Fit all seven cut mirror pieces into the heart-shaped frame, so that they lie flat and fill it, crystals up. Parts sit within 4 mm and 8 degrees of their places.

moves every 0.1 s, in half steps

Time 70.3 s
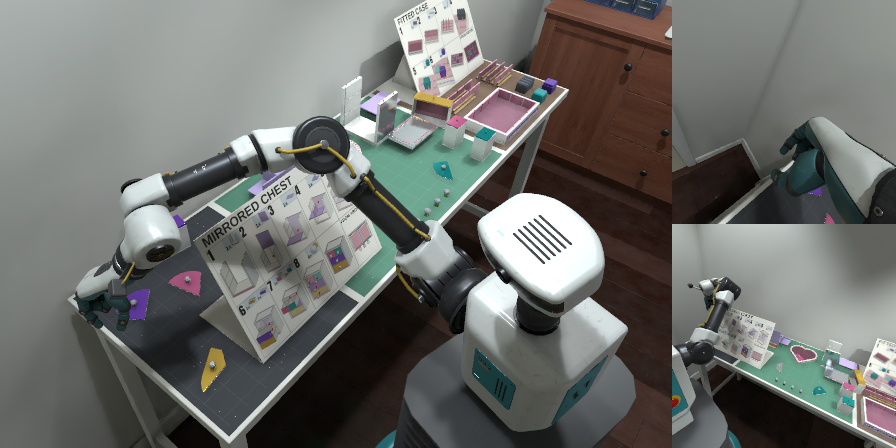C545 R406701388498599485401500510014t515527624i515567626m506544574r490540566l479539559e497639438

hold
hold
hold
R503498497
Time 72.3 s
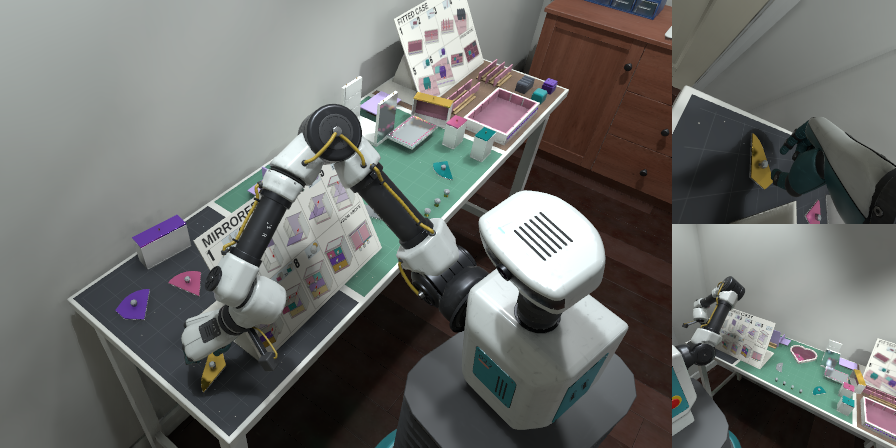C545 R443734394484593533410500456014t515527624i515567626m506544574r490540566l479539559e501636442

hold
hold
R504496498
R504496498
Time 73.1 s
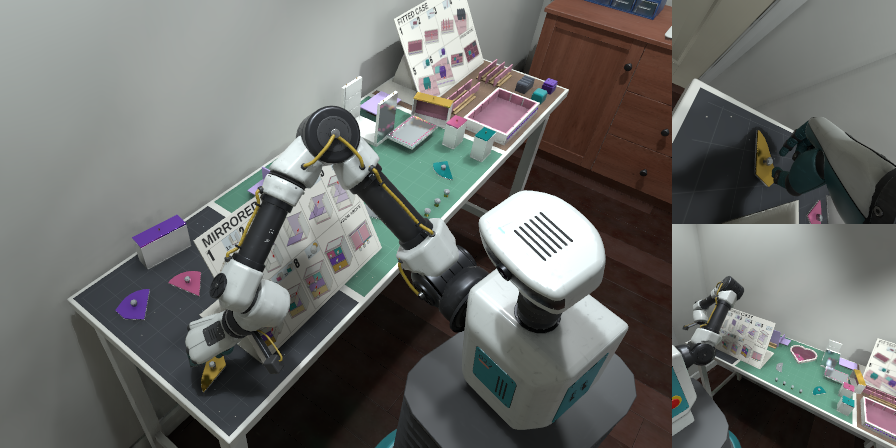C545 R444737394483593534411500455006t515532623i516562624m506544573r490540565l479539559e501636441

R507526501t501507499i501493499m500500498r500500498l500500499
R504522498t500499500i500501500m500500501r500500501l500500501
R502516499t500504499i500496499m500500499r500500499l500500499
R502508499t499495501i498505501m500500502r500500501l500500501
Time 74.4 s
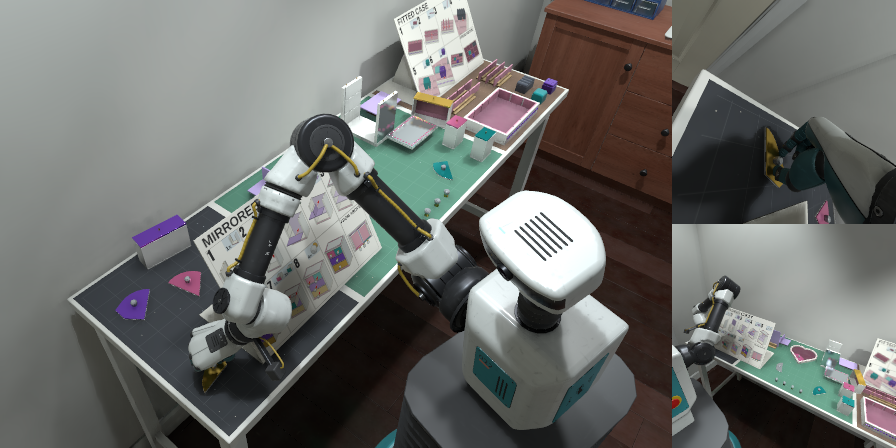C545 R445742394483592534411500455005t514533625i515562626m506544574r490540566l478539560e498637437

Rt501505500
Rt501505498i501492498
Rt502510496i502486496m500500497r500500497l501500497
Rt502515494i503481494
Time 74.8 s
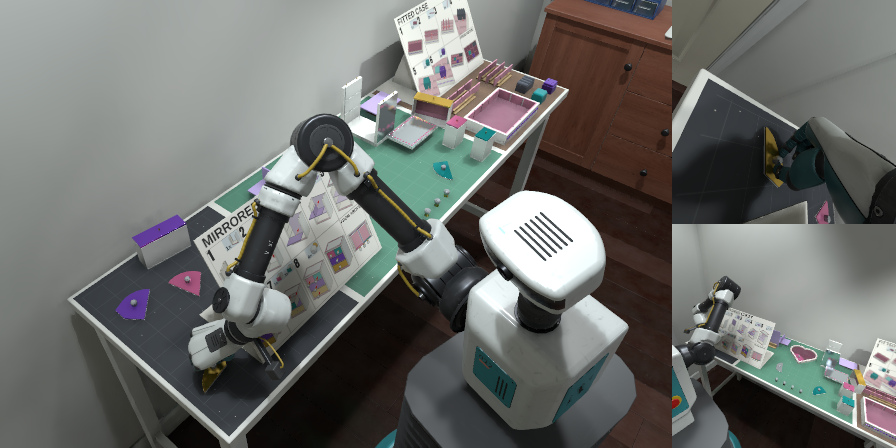C545 R444742395483592534411500455000t515537624i516558625m506544573r490540564l479539558e498637437

Rm500500497r500500497
R504496498t501506498i501494498m500500497r500500497l501500497
Rt501508497i501493497m500500497r500500497
Rt500498502i500502502m500500504r500500504l500500503
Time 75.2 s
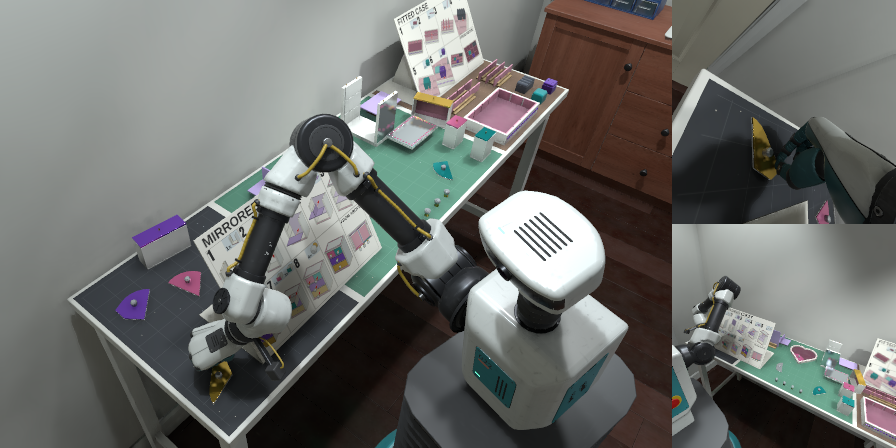C545 R445742395483592534411500455000t515542622i517552623m506544569r490540561l479539555e498637437

Rt500499502
Ri500501502
Rt500502501i500497501
Rt500501500i500497500
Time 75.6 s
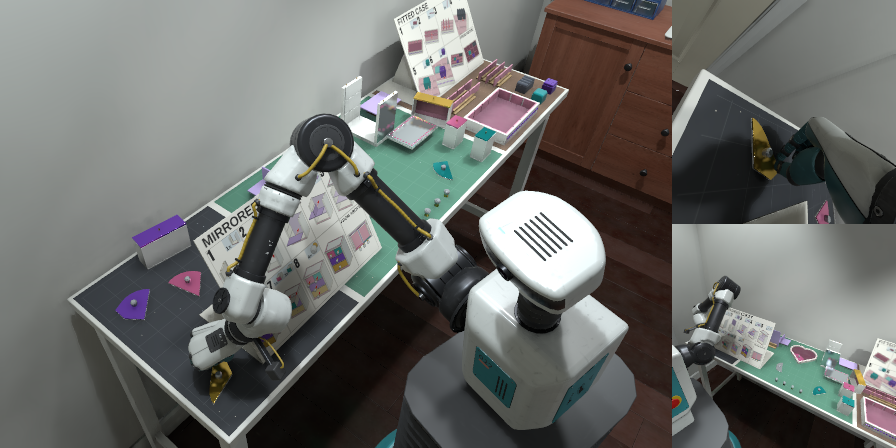C545 R445742394483592534411500455000t515541624i517554626m506544574r490540566l479539559e498637437

Rt501508498i501492497m500500498r500500499l500500499
Rt502514495i503485494m500500497r500500497l500500497
Rt502516494i503485494m500500497
Rt501507498i500494498m500500497r500500497l501501497
Rt501503499i499497499m500500497r500500497l501501498
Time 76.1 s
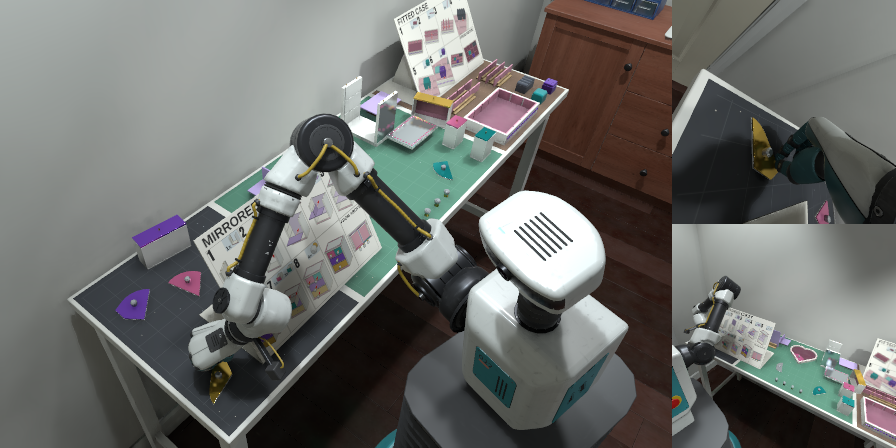C545 R445742395483592534411500455000t515543624i519552626m506544571r490540563l479539556e498637437

Rt501506498i499494498m500500497l500501498
Rt502508497i501492497r500500498
Rt501501499i500498499m500500501r500500501l500500501
Rt501490500i498510500m500500504r500500503
R502496499t500485501i497517501m500500506r500500504l500500502
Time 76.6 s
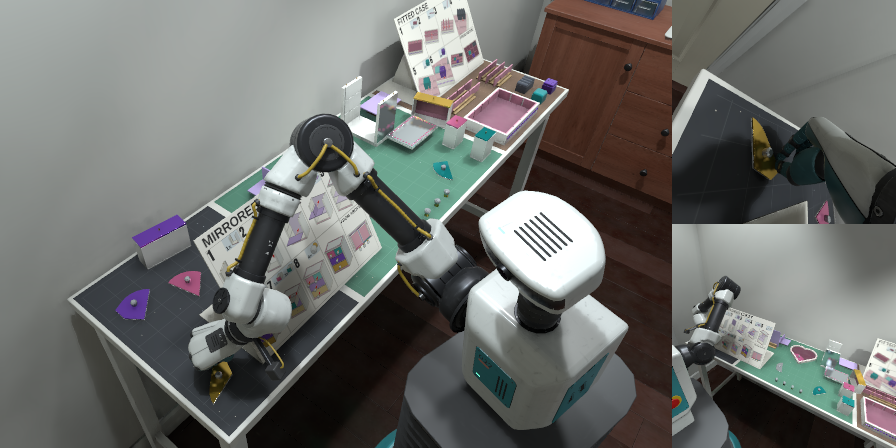C545 R445742395483592534411500455000t514541624i517554626m506544570r491540562l479540555e498637437

Rt501486501i498513500r499501503l500500502
Rt501488500r500500502
Rt501493499r500500502l500500502
Rt501495500
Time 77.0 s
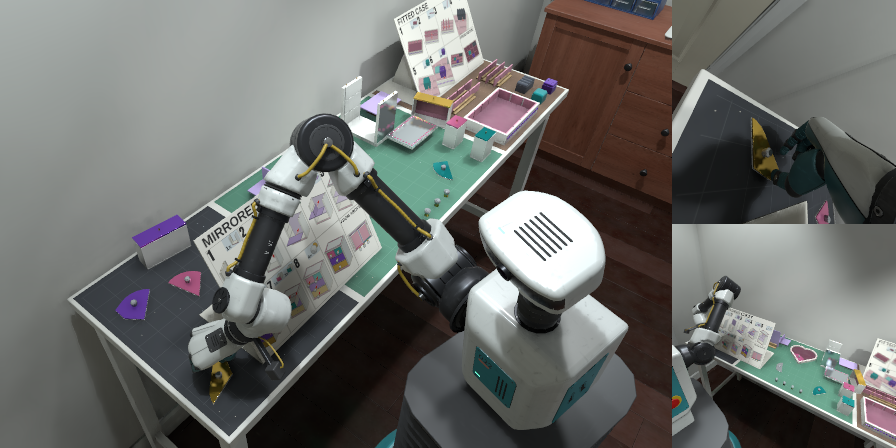C545 R444742394483592534411500455015t515525624i515566626m506544574r490540565l479540558e498637437

Rt500499500
Rt500502501l500499501
Rt500503500
Rt500503500
Rt500503500
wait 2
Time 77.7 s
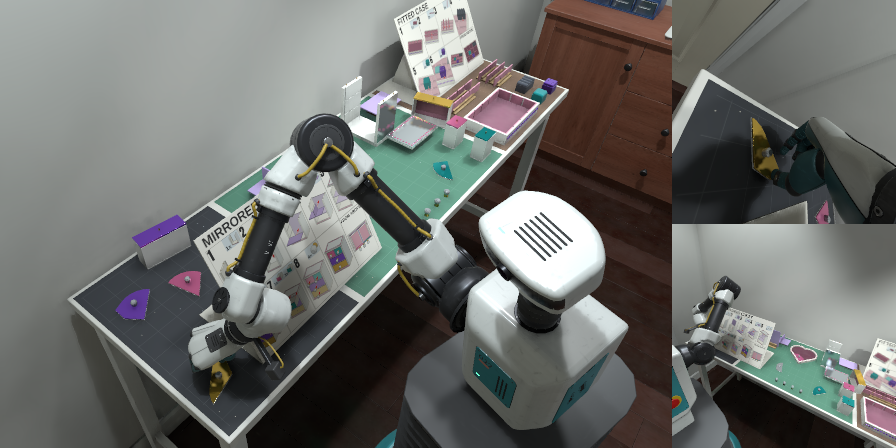C545 R445742394483592534411500455013t514527624i515567626m506544574r490540566l478539559e498637437

hold
R507486495500494500500
R511474491500488500500t501500500
R517464484498482501500
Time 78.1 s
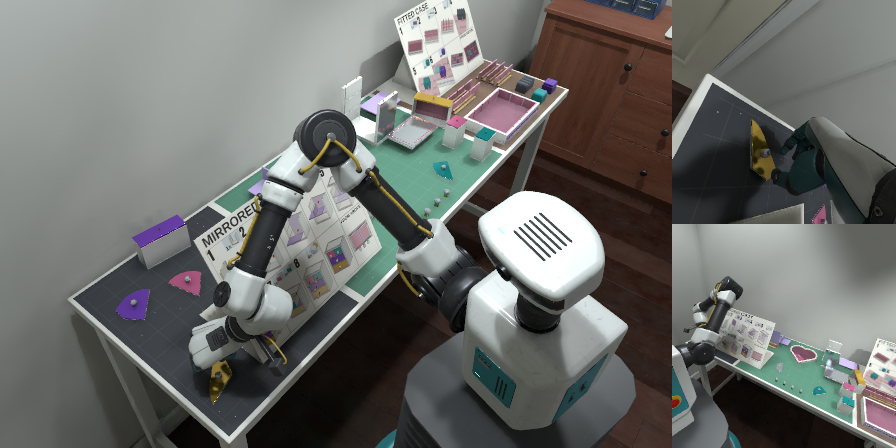C545 R445739393481592533413500450013t515528625i515567626m506544574r490540566l478539559e499637440

R523464477498478501500t500499500
R520476476500482500500
R513488479500488500500
R507494486500494500500
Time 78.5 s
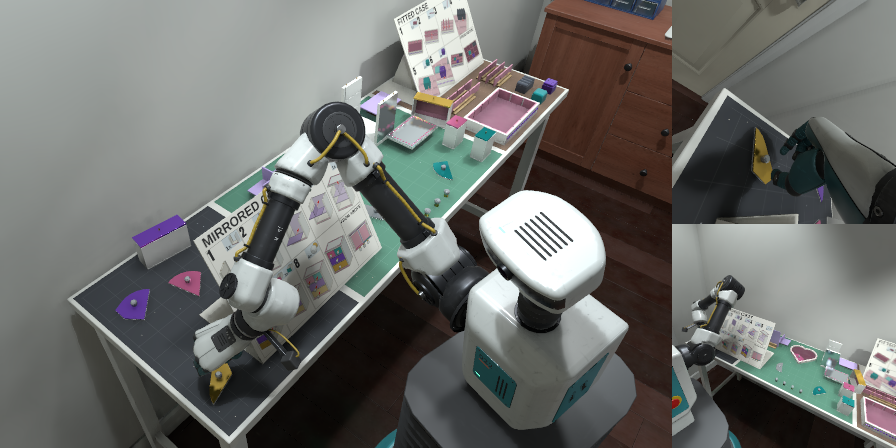C545 R448735389477593530420500441014t515527625i515567626m506544574r490540566l478539559e502635442

hold
hold
hold
R503508501t500504499i500496499
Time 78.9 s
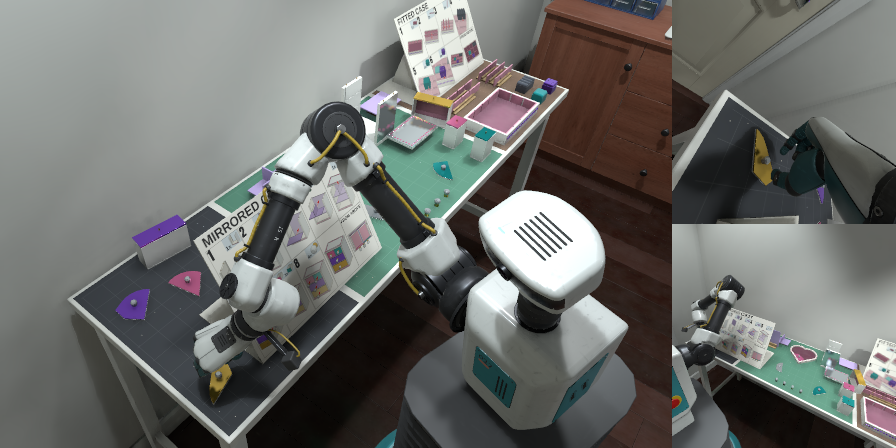C545 R448735389477593530420500440014t515527625i515567626m506544574r490540566l478539559e503635442

R504518500t501508498i501492498m500500498r500500498l501500499
R504526498t500503499i500498499m500500499r500500499l501500500
R502526499t501505499i501496499m500500498r500500498l501500499
R502520499t500507498i501494498m500500497r500500497l500500497
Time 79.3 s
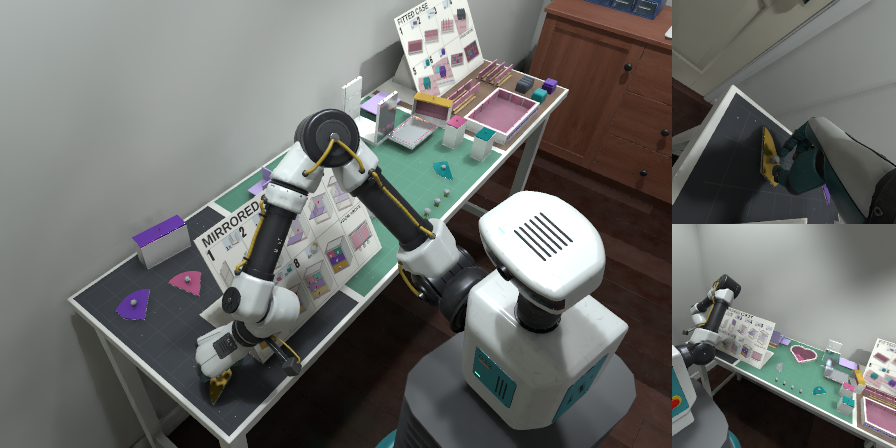C545 R448741389478593530420500440005t516533623i516561624m506544573r490540565l479539558e500635437

R504512498t500509498i501492498
R504504498t500506499m500500497r500500497l500500497
Rt500493502i499507502m500500502r500500502l500500502
Rt501491502i499508502r500500502l500499503
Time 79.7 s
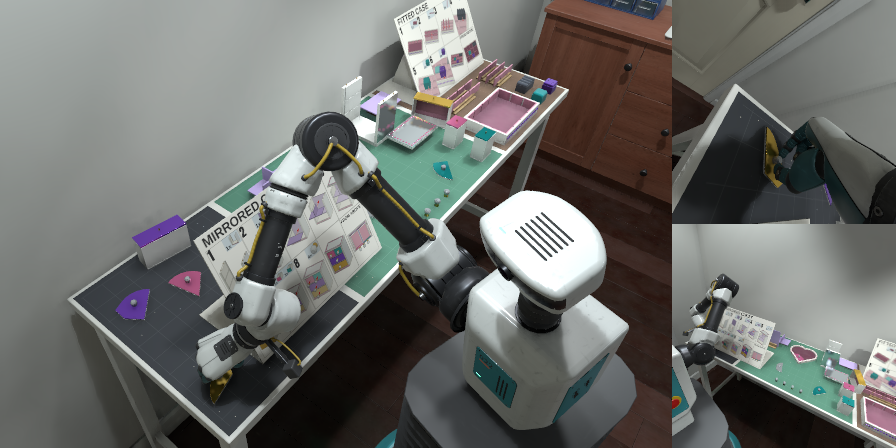C545 R449742389477593530420500440005t515533623i516561624m507544571r491540563l479539557e499635435

Rt501490502i499508502
Rt500495501i499504501m500500502r500500502l500500502
Rt500504500i500496500
Rt501506500i501494500
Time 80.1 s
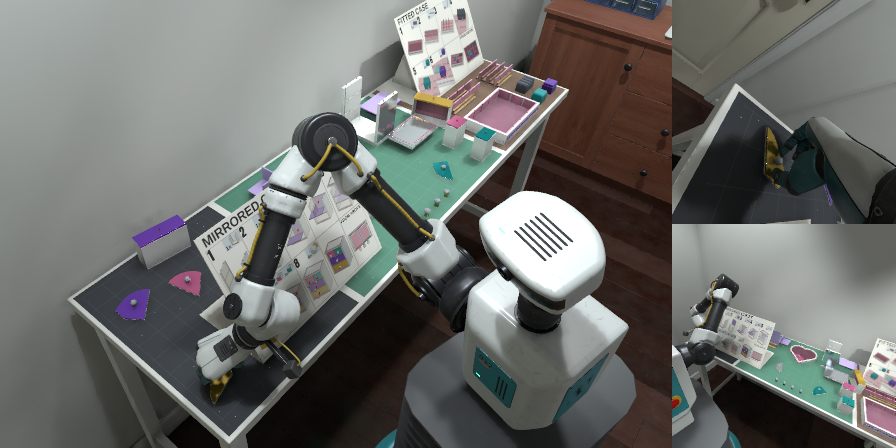C545 R449742389478593530420500440010t514530624i515565626m507544574r491540566l478539559e499635435

Ri501494500
Rt501505500
Rt501504500i500499499
R504498498t501504500
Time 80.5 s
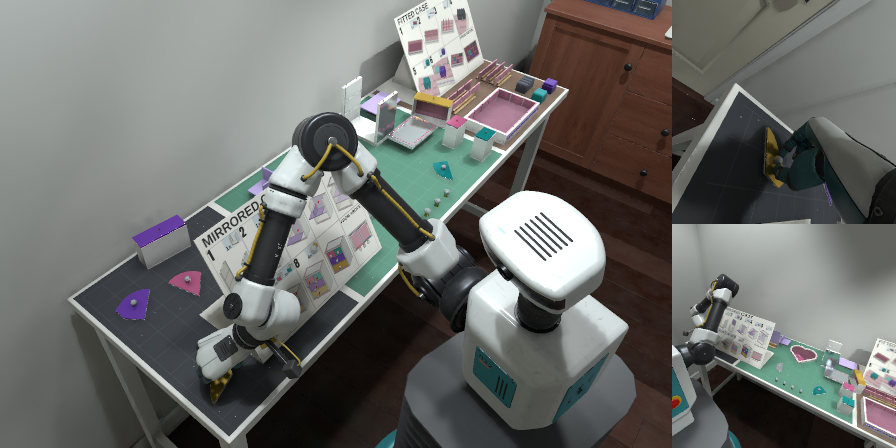C545 R449742389477593530420500440004t514534625i515563626m507544574r491540566l478539560e499635435

Rt501502499i500495499
Rt502508497i502488497m500500499r500501499l500500499
Rt503513495i503483495m500500497r500500497l501500497
Rt503515495i503483494
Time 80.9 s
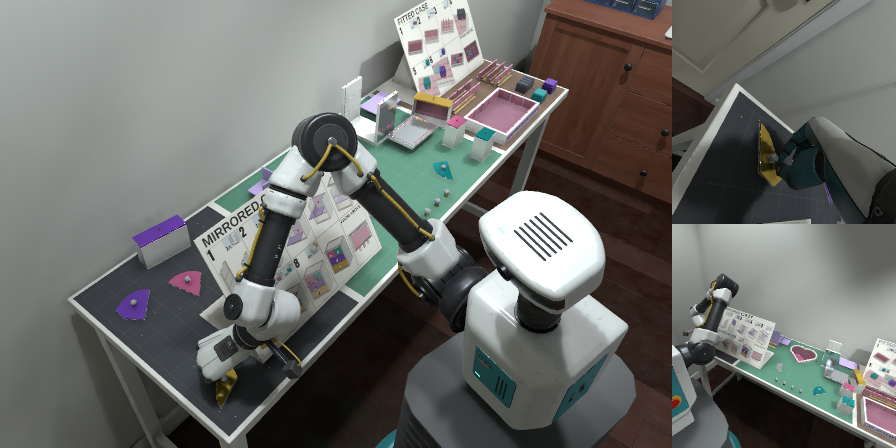C545 R449742389478593530420500440000t515541622i517552623m507544572r491540564l479539558e499635435

Rm500500497r500500497l501501497
Rt501505498i501495498m500500497r500500497l501501497
Rt500497502i499503502m500500503r499500503l500500503
Rt500498502
Ri499501502
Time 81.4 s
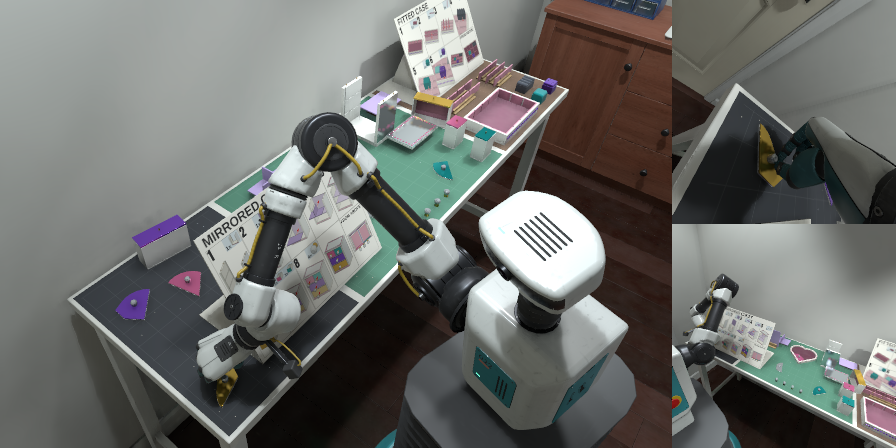C545 R449742389477593530420500440000t515540623i516555625m507544573r490540564l479539558e499635435

Rt500502501i500498501
Rt500503501i501496500r500500501
Rt500502500
Rt501509497i502489496m500500498r500500498l500500498
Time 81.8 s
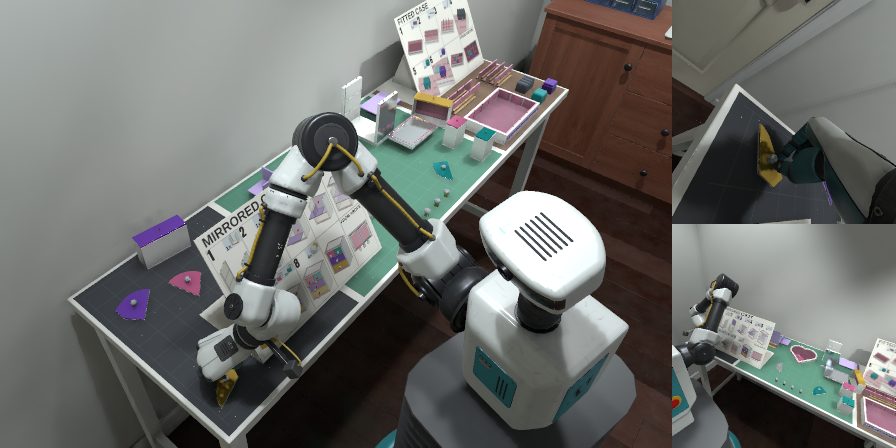C545 R449742389477593530420500440000t515541625i517554626m507544574r490540566l479539559e499635435

R502498499t502515494i503483494m500500497r500500497
Rt502515494i502484493m500500497l501500497
Rt502511496i501488495r500500498
R504496498t501502498i499497498m500499500r500501500l501500500
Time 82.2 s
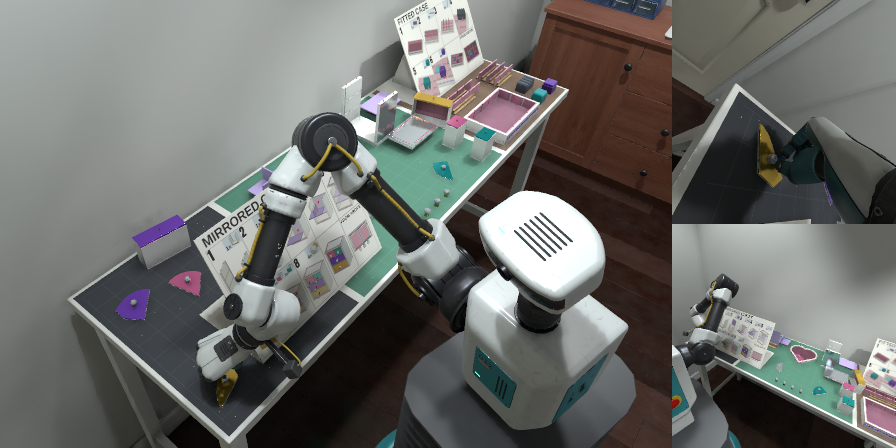C545 R449742389478593530420500440000t514542624i517552625m507544571r490540563l479539557e499635435

Rt501490499i499510500m500499502r500500502l500500502
Rt501483500i498516500m499500503
Rr500500502l500500502
Rt500491501m500500502
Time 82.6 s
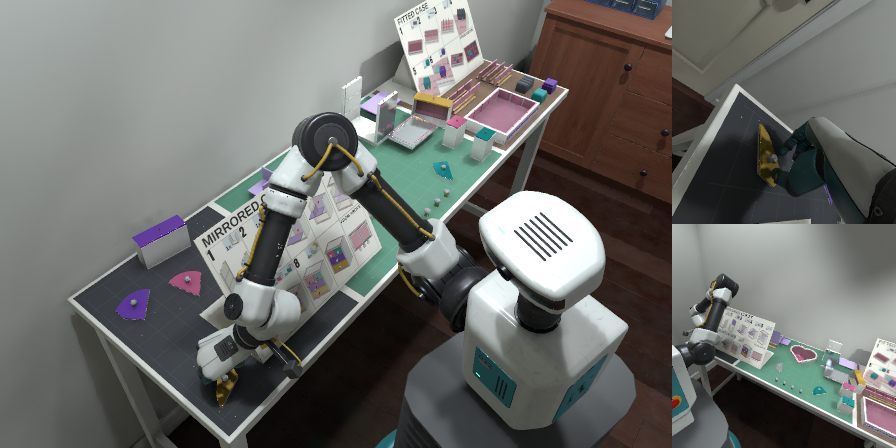C545 R449742389477593530420500440011t515529624i515565625m506544573r490540565l479539559e499634435

Rr500500501
hold
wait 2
R509480496t500501500
R515464494
